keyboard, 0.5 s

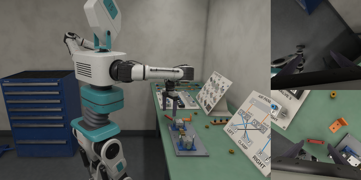R 239 551 1249, 0 100 0, 45 0 -89, 106. L -244 392 1579, 0 100 0, 60 0 80, 128. Base. Camera 602, 0 29 96, 100 2 0

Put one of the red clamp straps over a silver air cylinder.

R> d1 f29 w1 e1
